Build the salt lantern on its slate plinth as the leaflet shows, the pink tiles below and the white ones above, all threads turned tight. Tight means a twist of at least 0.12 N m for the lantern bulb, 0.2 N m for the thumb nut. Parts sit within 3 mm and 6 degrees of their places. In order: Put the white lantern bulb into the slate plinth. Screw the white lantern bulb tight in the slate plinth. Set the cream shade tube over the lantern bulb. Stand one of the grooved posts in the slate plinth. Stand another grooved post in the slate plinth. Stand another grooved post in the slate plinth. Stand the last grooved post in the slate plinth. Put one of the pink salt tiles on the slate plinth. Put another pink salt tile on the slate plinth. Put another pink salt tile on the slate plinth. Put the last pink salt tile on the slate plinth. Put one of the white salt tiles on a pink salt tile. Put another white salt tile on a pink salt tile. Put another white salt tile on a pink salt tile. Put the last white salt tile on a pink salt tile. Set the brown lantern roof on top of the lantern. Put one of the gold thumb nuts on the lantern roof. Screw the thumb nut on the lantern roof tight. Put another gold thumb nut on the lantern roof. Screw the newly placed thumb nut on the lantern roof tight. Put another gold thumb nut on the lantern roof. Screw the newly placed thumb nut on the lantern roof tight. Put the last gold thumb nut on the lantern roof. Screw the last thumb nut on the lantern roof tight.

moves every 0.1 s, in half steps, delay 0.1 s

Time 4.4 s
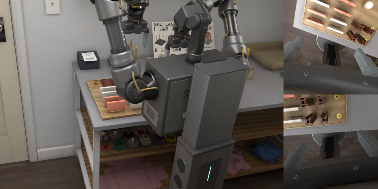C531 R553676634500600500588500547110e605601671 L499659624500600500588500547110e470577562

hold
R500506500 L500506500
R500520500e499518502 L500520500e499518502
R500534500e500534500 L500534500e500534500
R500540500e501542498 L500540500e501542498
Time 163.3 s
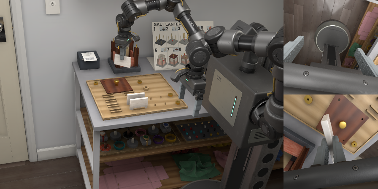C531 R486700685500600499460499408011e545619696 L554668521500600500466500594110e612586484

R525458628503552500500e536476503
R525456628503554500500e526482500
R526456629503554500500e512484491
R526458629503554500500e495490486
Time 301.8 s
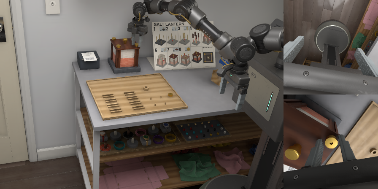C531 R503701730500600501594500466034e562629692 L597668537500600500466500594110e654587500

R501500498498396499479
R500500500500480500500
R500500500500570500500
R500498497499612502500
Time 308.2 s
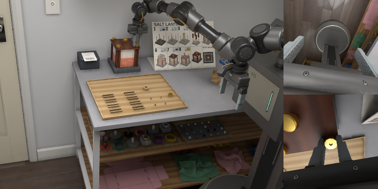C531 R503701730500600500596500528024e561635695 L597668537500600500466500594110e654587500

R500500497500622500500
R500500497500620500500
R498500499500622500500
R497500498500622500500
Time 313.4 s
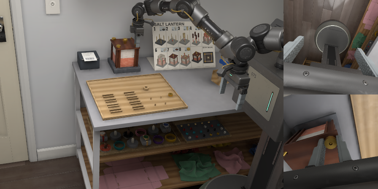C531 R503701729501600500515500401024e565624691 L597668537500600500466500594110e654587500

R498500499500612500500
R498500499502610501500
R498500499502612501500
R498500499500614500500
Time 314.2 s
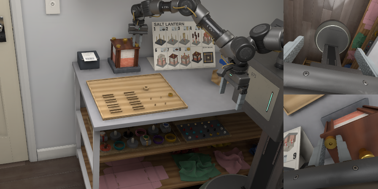C531 R503701729500600500400500495024e567624693 L597668537500600500466500594110e654587500

R498500499500614500500e496508505
R498500499500612500500
R500500500500612500500
R498500499500612500500
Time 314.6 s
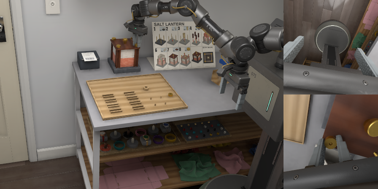C531 R503702729500600500429500571024e566626694 L597668537500600500466500594110e654586500

R498500499500606500500
R500500500500568500500
R503500500500524500500
hold
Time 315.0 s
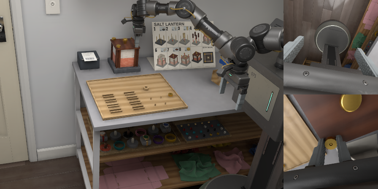C531 R503701729500600500491500600024e564630695 L596668537500600500466500594110e654586500

R501500498500502500500
hold
R501500498500500500510
hold
hold
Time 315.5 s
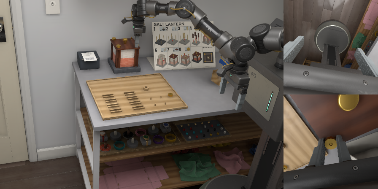C531 R503701729500600500493500600024e564630695 L597668537500600500466500594110e654586500

hold
R500498500
hold
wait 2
R500476500
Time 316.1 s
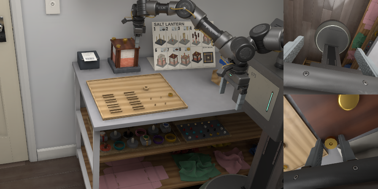C531 R503701729500600500493500600034e564630695 L597668537500600500466500594110e654586500

R501454498
R510448487500494500500
R520458475500484500500
R535486454500470500500
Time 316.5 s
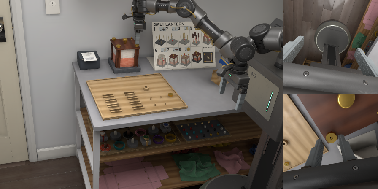C531 R503694728500600500491500600034e565626692 L596668537500600500466500594110e654586500

R550514432500458500510
R562532417500448500500
R568540406498442499500e568458530
R570544403498440499500e554478532
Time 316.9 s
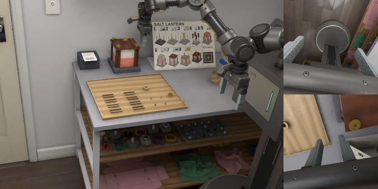C531 R513696715499600500463499593038e578615698 L597668537500600500466500594110e654586500

R570544400500440497500e544492534
R570542403500440500500
R571544405498440499500
R573544402498440499500e506508515
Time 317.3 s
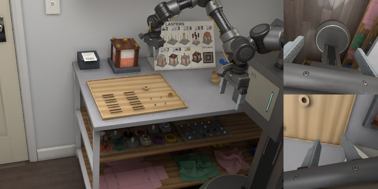C531 R528705694499600501426499567044e588611704 L597668537500600500466500594110e654587500

R571544401500440497500e494514511
R569544404498440499500
R568544406498440499500
R563540412500446497500e463514482
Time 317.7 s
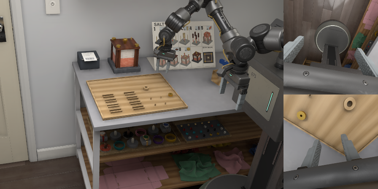C531 R542714673499600500404499528044e588613705 L597668537500600500466500594110e654587500

R555538426500454497500e459518481
R535538451498470499500e463518482
R518536476498486499500
R507522491
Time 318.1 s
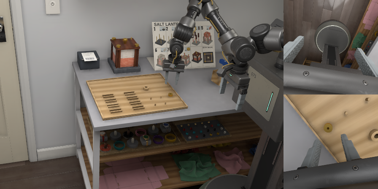C531 R553723658499600500400499495044e580615700 L597668537500600500466500594110e654587500

R501508498
hold
R500500500500500500500
R500502500
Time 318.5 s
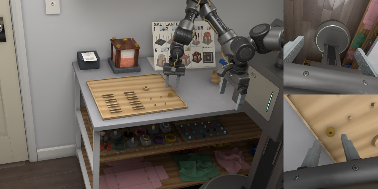C531 R554726657500600500400500493044e578617700 L597668537500600500466500594110e654587500

R500516500
R500532500
R500548500
R500554500
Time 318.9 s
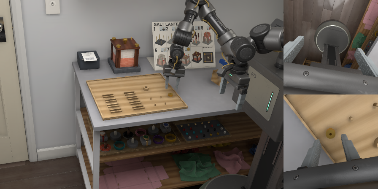C531 R554729657500600500400500493044e575619699 L597668537500600500466500594110e654587500

R502546501
R501532498
R501516498
hold
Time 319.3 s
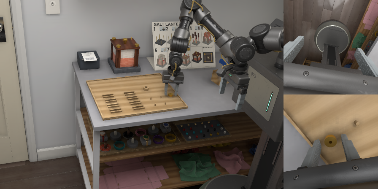C531 R554739657500600500400500493044e569625698 L596668537500600500466500594110e654587500

hold
R500500500500500500469
hold
hold
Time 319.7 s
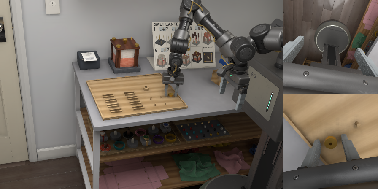C531 R554739657500600500400500493040e569625698 L597668537500600500466500594110e654587500

hold
hold
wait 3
R500474503
R501446506
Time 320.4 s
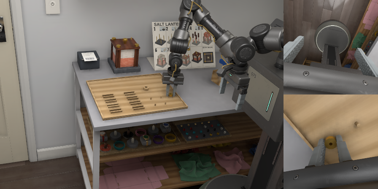C531 R554739657500600500400500493024e569625698 L597668537500600500466500594110e654587500

R500418520500504500500
R500400543500508500500
R497408576500516500500
R494428602501522498500
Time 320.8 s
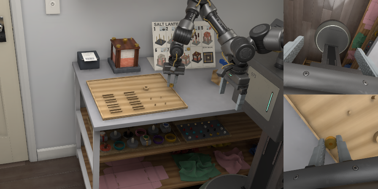C531 R554723661500600500400500496024e582617704 L597668537500600500466500594110e654587500

R492446618501524498500
R492456625501526498500
R492460628503526500500
R492462628503526500500
